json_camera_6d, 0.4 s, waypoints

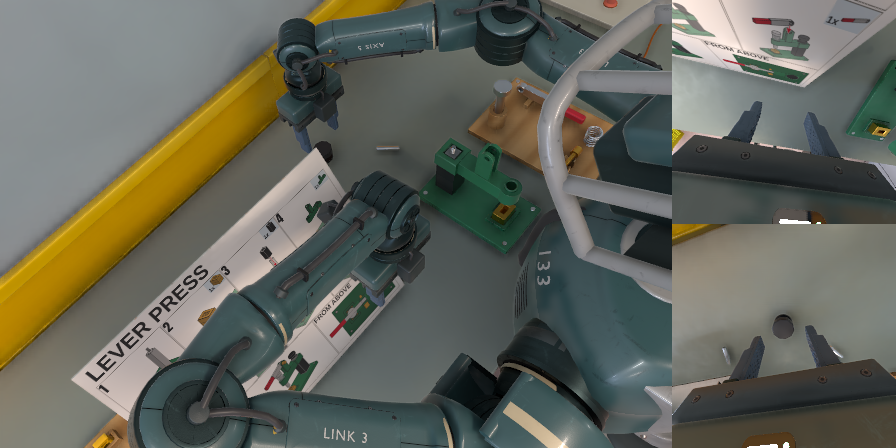R -30 -164 1002, 13 49 86, 69 -67 28, 58. L 82 81 788, 13 49 86, 67 -69 29, 60. Base. Camera 852, -13 -48 -87
{"right": {"position": [-0.030, -0.164, 1.002], "rotation": [-0.714, -0.557, 0.425, 0.689, -0.668, 0.281], "gripper": 0.058}, "left": {"position": [0.082, 0.081, 0.788], "rotation": [-0.733, -0.537, 0.417, 0.667, -0.688, 0.287], "gripper": 0.060}, "base": [0.000, 0.000, 0.000]}

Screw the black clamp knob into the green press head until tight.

{"right": {"position": [-0.029, -0.159, 1.008], "rotation": [-0.714, -0.557, 0.425, 0.689, -0.668, 0.282], "gripper": 0.058}, "left": {"position": [0.082, 0.081, 0.788], "rotation": [-0.734, -0.537, 0.417, 0.666, -0.689, 0.286], "gripper": 0.060}, "base": [0.000, 0.000, 0.000]}
